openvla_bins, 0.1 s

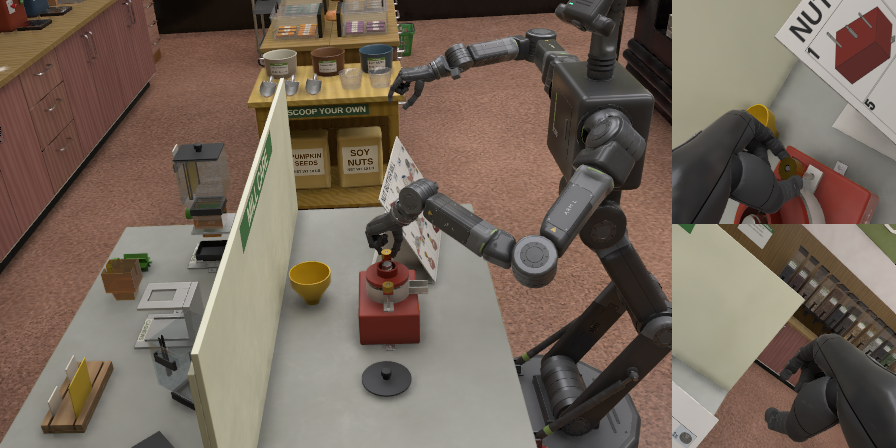R 193 -377 2157, -44 79 43, -90 -36 -26, 22, tips 15 21 124, 15 73 125, 7 43 74, -10 40 66, -22 39 60. L 128 71 1788, 7 86 50, 82 24 -52, 9, tips 19 -29 124, 15 -63 125, 6 -44 66, -10 -40 59, -22 -40 53. Base. Camera 1133, -7 -86 -50

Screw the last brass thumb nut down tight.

128 128 128 128 128 128 59 128 128 128 128 128 128 128 128 128 128 128 128 128 128 128 128 128 129 129 140 135 0 128 125 127 129 132 127 128 128 128 128 128 128 128 128 127 128 128 128
